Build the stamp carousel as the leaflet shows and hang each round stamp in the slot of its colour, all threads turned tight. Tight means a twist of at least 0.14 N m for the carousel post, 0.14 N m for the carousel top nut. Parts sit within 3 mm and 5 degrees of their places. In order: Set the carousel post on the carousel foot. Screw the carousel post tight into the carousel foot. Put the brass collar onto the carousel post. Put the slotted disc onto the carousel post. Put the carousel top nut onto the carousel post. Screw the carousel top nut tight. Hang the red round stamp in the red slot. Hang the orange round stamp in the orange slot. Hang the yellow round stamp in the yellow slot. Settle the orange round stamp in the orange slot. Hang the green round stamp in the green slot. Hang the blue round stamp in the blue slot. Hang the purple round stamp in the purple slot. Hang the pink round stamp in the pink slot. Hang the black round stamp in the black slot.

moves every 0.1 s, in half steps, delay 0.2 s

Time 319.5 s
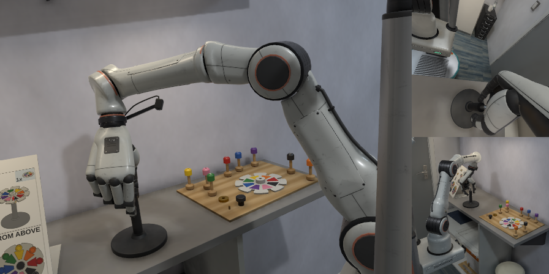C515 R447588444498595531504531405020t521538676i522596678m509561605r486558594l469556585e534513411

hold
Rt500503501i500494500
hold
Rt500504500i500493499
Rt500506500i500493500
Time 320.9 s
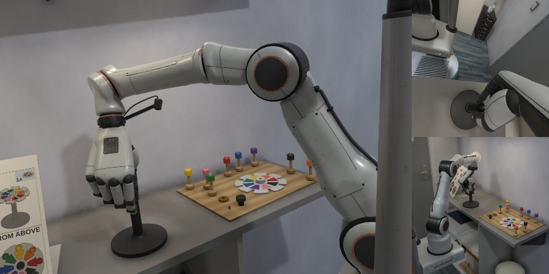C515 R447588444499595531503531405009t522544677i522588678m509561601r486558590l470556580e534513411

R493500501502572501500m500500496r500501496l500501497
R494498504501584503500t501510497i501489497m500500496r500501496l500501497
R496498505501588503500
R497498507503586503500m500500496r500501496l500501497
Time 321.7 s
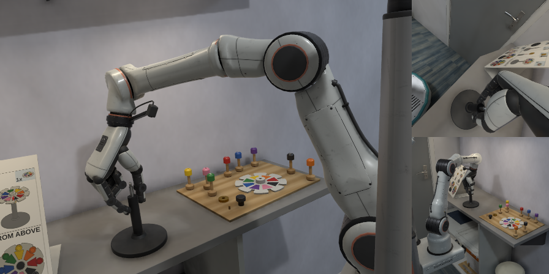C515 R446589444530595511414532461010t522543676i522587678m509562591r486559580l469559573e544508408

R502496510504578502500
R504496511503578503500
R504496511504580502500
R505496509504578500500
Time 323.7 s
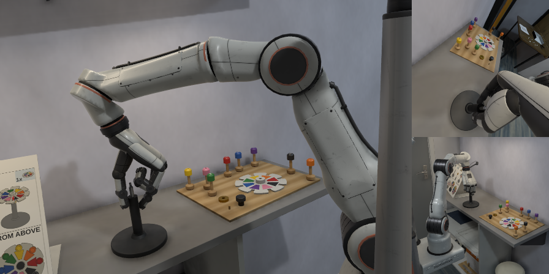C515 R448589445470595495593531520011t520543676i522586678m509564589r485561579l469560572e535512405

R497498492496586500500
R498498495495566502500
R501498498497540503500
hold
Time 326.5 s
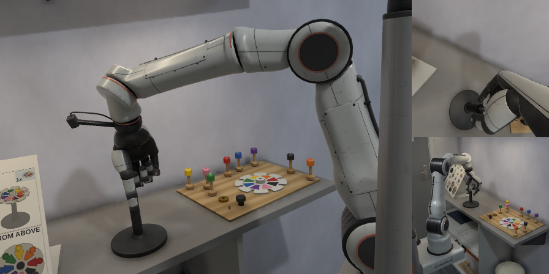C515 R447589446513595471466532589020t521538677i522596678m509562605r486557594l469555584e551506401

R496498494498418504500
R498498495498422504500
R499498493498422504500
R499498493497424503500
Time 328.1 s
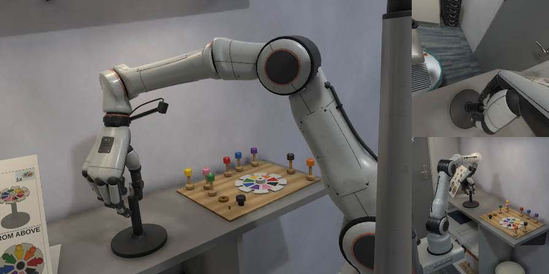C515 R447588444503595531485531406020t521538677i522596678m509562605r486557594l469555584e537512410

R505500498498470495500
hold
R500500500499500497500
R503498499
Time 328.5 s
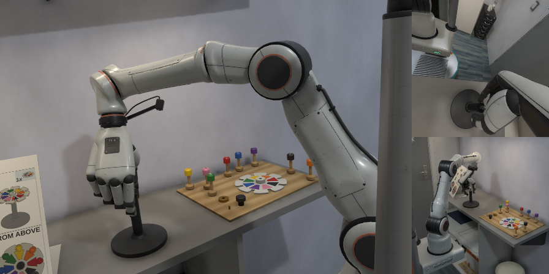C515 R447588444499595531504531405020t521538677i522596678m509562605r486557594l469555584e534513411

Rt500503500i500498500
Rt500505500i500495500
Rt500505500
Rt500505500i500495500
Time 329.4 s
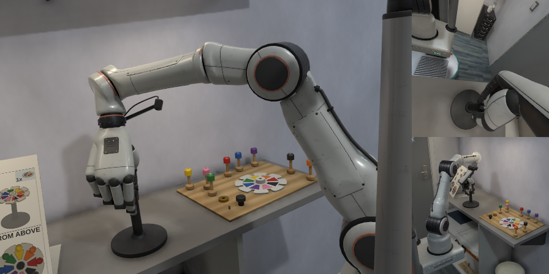C515 R447588444499595531504531405011t521544677i522590678m509562605r486557594l470555584e534513411

Rt501510497m500500495r500500496
R503498499500502500500i501491498m500500495r500500496l501501496
R500498500500518500500m500500495r500500496l501501497
R498498499502540501500r500500496l501501497
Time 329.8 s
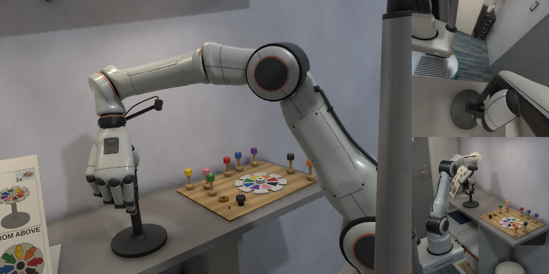C515 R447589444500595530501530405009t521545676i522588678m509562599r486557589l470557579e534513411

R496498500502564501500m500500496r500501496l500501497
R493496501501582503500m500500496r500501496l500501497
R494496504501586503500
R496496505503586503500m500500496r499501496l500501497
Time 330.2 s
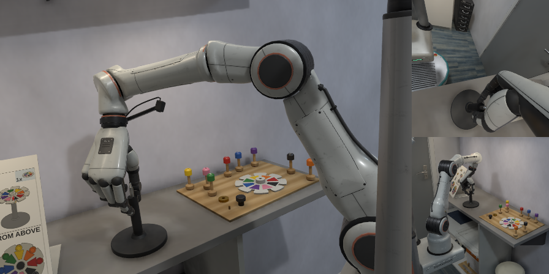C515 R446589444517595526454531417010t522544676i522588678m509562594r486558584l470558575e537512411

R498496505503586503500
R497496507502584505500m500501497r499501497l500501498
R499496508502582505500m500502498r500502498
R500496509503580503500
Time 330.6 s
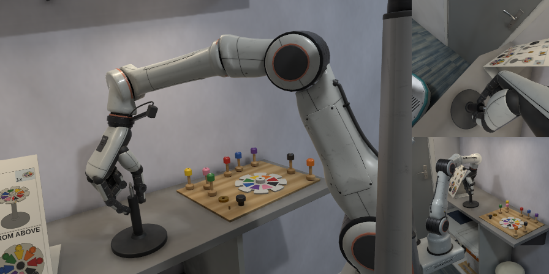C515 R446589444529595513416532456010t522544676i522588678m509562590r486559581l469559573e544509408

R501496507504578502500
R501494507504578502500
R502494510504580502500
R504494511504580502500
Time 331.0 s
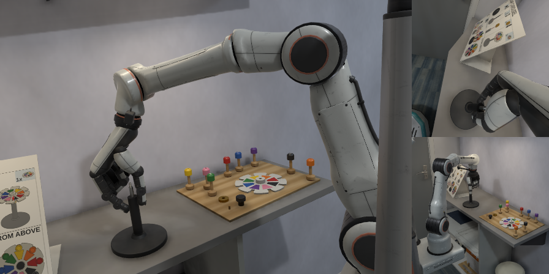C515 R446589445531595495406532513011t522543676i522587678m509564589r486560580l469559572e550506404

R505494509504578502500
R506494507503578499500
R506496507503580499500
R508494506503582499500
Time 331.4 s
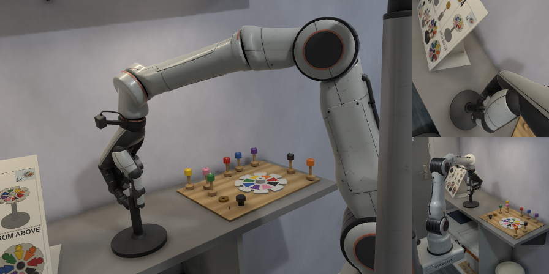C515 R447589445522595478431531565011t522543677i522587678m509564589r486560580l469559572e553505401

R509494504501586498500
R510496502501592498500i501495498r499501499
R511496500501596498500
R512496499500598496500
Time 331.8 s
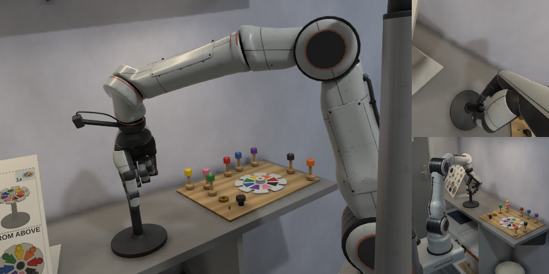C515 R447589446500595469495531595011t520543676i523587677m509564589r486560579l469559572e552505400

R510496498500600496500r500501500
R509496495499598497500
R510496493496598498500
R508496492496598498500
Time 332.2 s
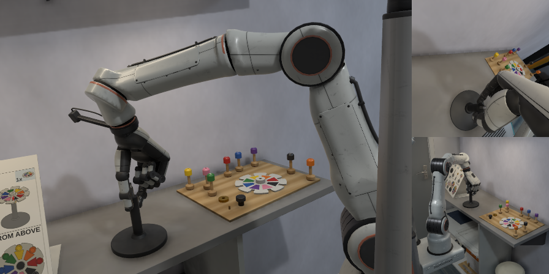C515 R448589445478595478562531572011t519544676i523587677m509564589r486561579l469560572e544508402

R506498492497600497500
R506498492496598498500t504511498
R504498491496600500500
R501498492496598500500
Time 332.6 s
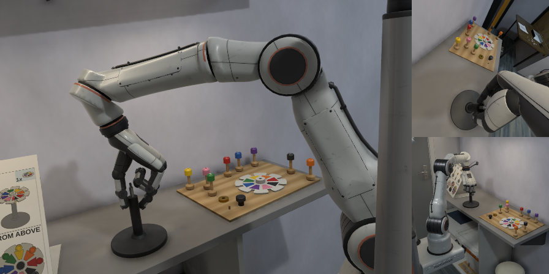C515 R448589445469595499595531509011t520544676i523588677m509564589r486561580l469560572e536511405

R501498494496592498500
R500498496497574501500
R502498496497552501500
R503498499497524501500
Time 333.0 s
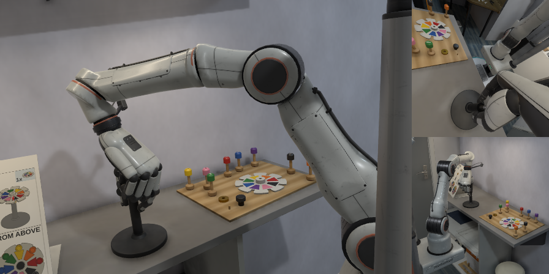C515 R448588444473595516584531455010t520545677i522589677m509564589r486561580l469560572e531514408

hold
hold
Rt503506499i500495499
Rt501501500i500499500
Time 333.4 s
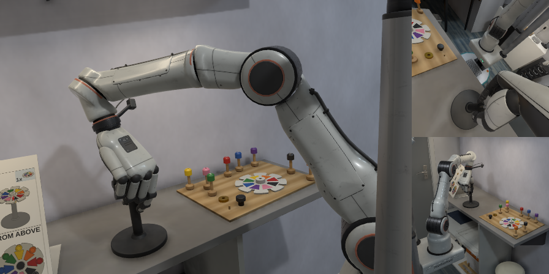C515 R448588444475595518579531446010t520545677i522589678m509564589r486561580l469560572e530515409

R504498500499498502500t500499500i500501500
R504500500499492502500t500499500i500501500
R504498500498476499500t500498500i500502500
R504498502498456499500t500498500i500503500
R505498502500432500500t500496500i500503500
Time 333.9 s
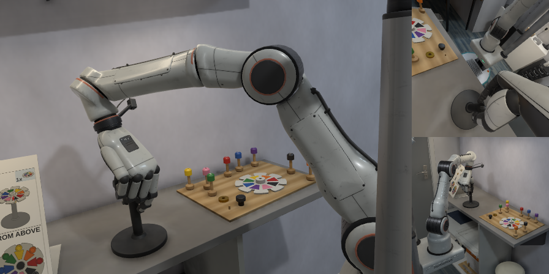C515 R448589444474595516581531451013t520543677i522590678m509564589r486561580l469560572e531514409

R505498504502410501500t501495500m500500503r500499502l500499502
R504496506501402498500t501497500m500498509r500500505l500500504
R503498508501402498500i499501500m500497511r500498505l500498505
R499498508501404498500m500499505r500497509l501497508
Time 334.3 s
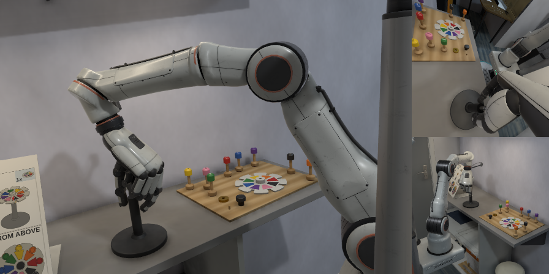C515 R448588445469595496594531512020t520538677i522594678m509563593r486560582l469559574e535512406

R499496508503402499500t501500500m499500503
R497498507502402501500m499500503r500501505l500500504
R496498505502402501500m500500503r500500503l501500502
R496496505502402501500m500500503r500500503l501500502
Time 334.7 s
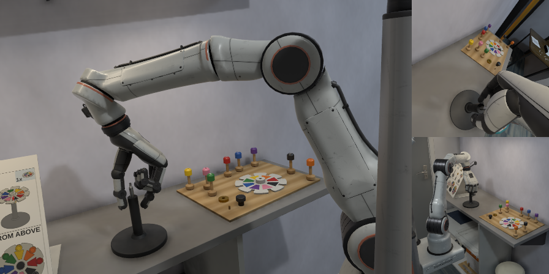C515 R448589445481595475560531573019t521538677i521595678m509561600r486558591l469556582e542508403

R494496504502404501500m500500503r500499502
R494496504501402503500m500500503l500499501
R493498501499404502500m500501503
R494498499499410502500
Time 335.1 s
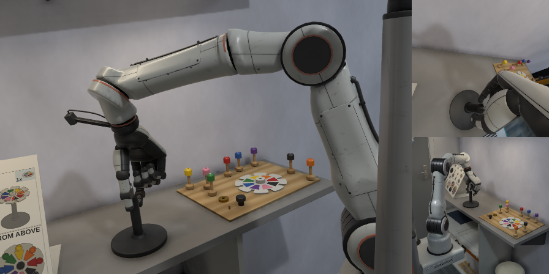C515 R447589446501595469502531595019t521538677i521595678m509561603r486558593l470556584e549506401

R495498498501412503500
R495496496500416504500
R498496495498420504500
R498498495497422503500
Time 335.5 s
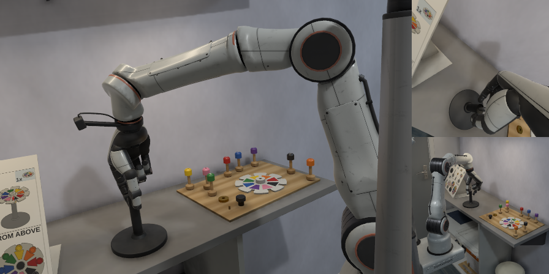C515 R446588446523595478434531569019t521538677i521595678m509562605r486557593l469555585e552505401

R499500493497424503500
R499500493498422504500
R501498492499424502500
R501498492497424501500
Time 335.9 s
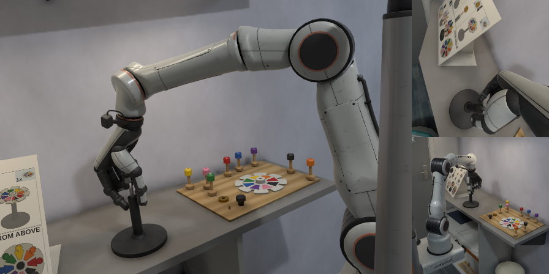C515 R446589445531595492408532525019t521538677i521595678m509562605r486557593l469555585e550506403

R501498492496422500500
R503498493496420500500
R506500492496418498500
R508500492498418499500
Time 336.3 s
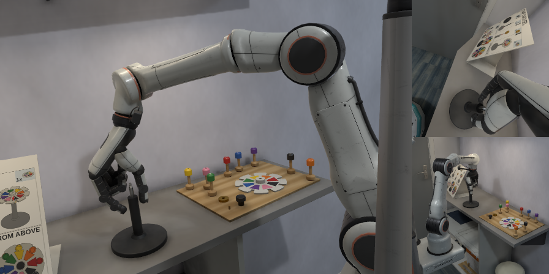C515 R446588445529595511410531468019t521538677i521595678m509562605r486557593l469555585e546508407

R508500492496418498500
R509498495497416497500
R509500495497414497500
R510500498497418497500
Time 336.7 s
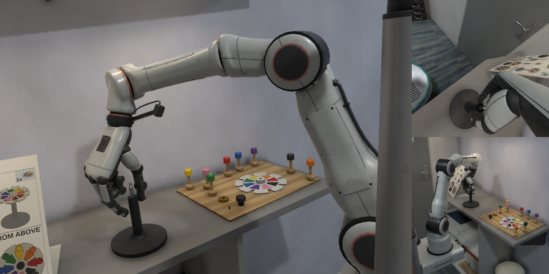C515 R446588444514595528455531416019t521538677i521595678m509562605r486557593l469555585e539511410

R509500500497436497500
R507498499499456497500
R505500498500478496500
hold
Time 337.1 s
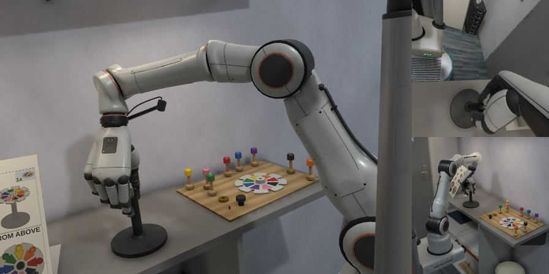C515 R447588444499595531499531405019t521538677i521595678m509562605r486557593l469555585e535513411

R503500499499502497500
hold
R502498501t500506500i500496500
hold
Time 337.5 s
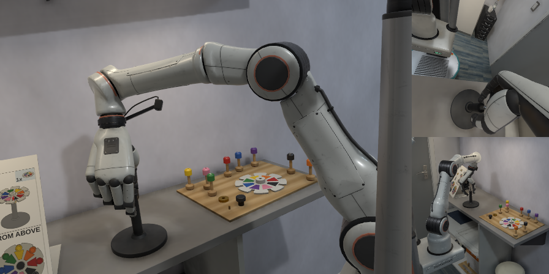C515 R447589444499595531504531405019t521538677i521595678m509562605r486557593l469555585e534513411

Rt500506500i500496500
Rt500505500i500496500
Rt500505500i500496500
Rt500501499i500499499
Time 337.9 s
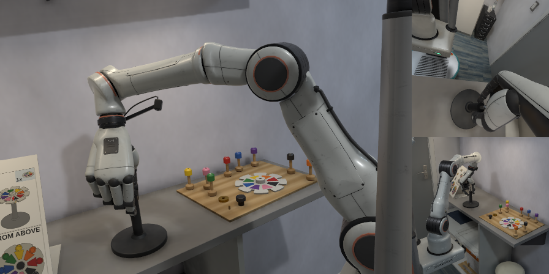C515 R447589444499595531504531405011t521544677i522591678m509562605r486557593l469555585e534514411

R503498499t500505498i500496498m500500499r500500499l501501499
Rt501509497i501492498m500499495r500500496l501501496
R503498499500508500500t501510497i501491498
R501496498500528500500m500500495r500500496l501501496
R496496498502550501500m500500495r500500496l501501496
R496496500501570503500r500500496
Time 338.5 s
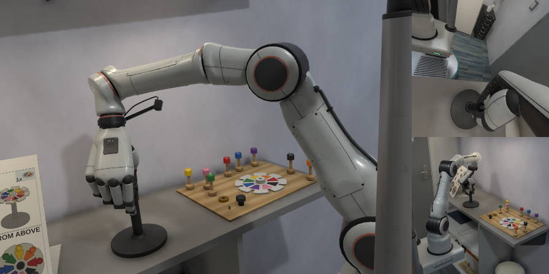C515 R447589444501595531499531405009t521545676i522589678m509561601r486557590l470556581e534513411

R496496500501584503500m500500496r500501496l500501497
R495496502501586503500m500500496r500501496l500501497
R496494505502586505500
R498494505502586505500m500500496r499501496l500501497
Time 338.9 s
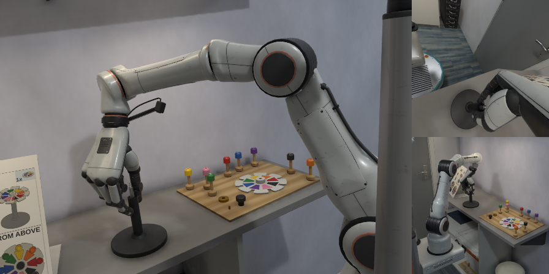C515 R447589444519595525449532420009t521545676i522588677m510562596r486558585l470558577e539511410

R498494505503584503500
R497494507503580503500t501511497m500501497r499502498l500501498
R499494508503580503500
R501494507505580504500i501494499m499502498r500502499
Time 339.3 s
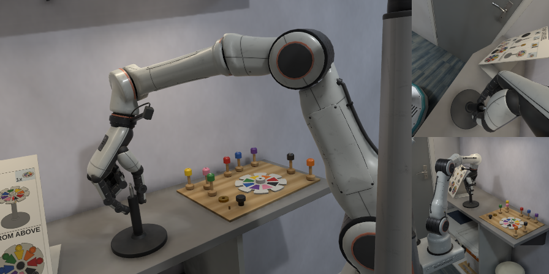C515 R446589445531595507409532475010t521544677i522588677m510562591r486559580l469559573e546508407

R503494508505578502500
R503494508504578502500
R503494508504578502500
R505494509504578500500
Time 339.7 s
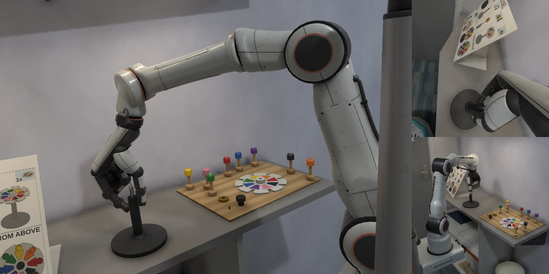C515 R446589445529595488411532533011t521544676i522588678m509564589r486561580l469559573e551506403

R505494509503578499500
R506494507503582499500
R508494506503584499500
R509494504503588499500
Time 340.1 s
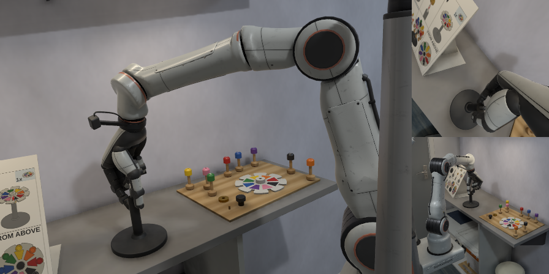C515 R447589445517595473447532579011t521543677i522587678m509564589r486561580l469559573e553505401

R510494502503596499500
R511494500502596496500
R509494500500598496500t504512497i500495498
R510494498499598497500
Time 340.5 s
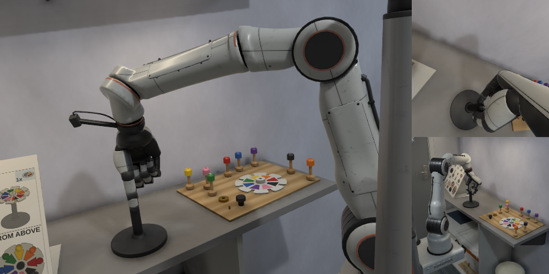C515 R448589445495595469512531594011t520544676i522588678m509564589r486561580l469559573e549506401

R510496498499598497500
R509496495499598497500
R507496494499598497500
R507496494498598499500
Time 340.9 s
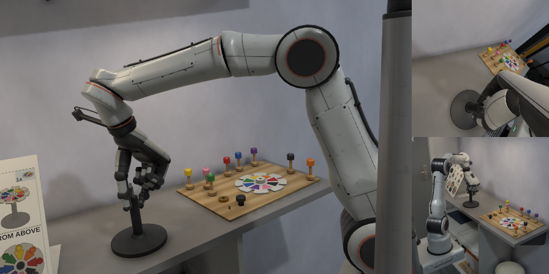C515 R448589445477595479568531567010t521545676i522588677m509564589r486561580l469559573e541509403

R505496493498598499500
R503496493498600499500
R502496495497600501500
R502496495497588501500
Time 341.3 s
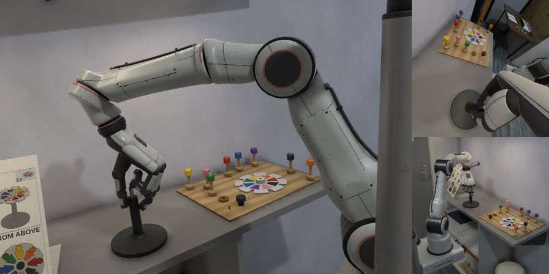C515 R448589444469595501595531502010t521545676i522589677m509564589r486561580l469559573e533513406

R502496496497564501500
R503496499497538501500
R504496500499516502500
hold
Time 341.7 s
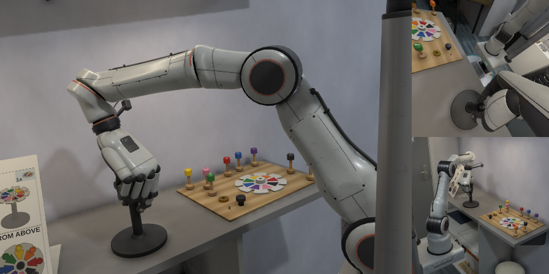C515 R448589444476595518579530447010t521545676i522589677m509564589r486561580l469559573e530515409

hold
R504496502499498502500t502507499i500495499
R504496502499496502500t501502500i500499500
Rt500499500i500501500
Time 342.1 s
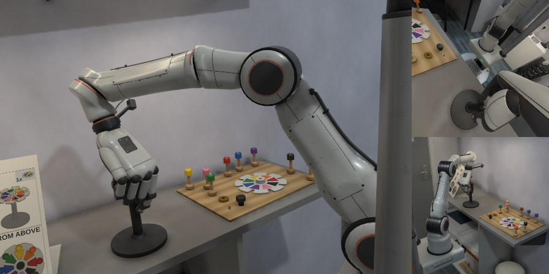C515 R448589444475595518578531446010t521545676i522589677m509564589r486561580l469559573e530515409

R504498500500494500500t500498500i500501500
R504498500500476500500t500498500i500502500
R505496502500456500500t500498500i500502500
R507496505500432500500t500497500i500503500
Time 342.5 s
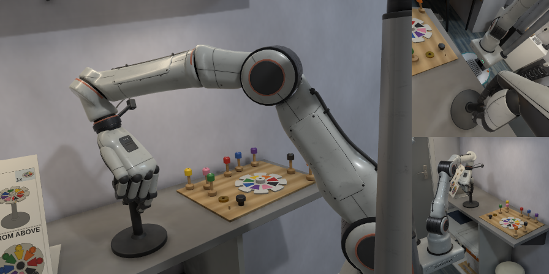C515 R448589444473595515583531453014t521543677i522591678m509564589r486561580l469559573e531514409

R507498505500412500500i500501500
R504498506500402500500t501497500i500501500m500500503r500498503l500499502
R501498507501400498500i500501500m500498510r500499505l500499505
R499498508503402499500t500498500m500499507r500496507l500498504
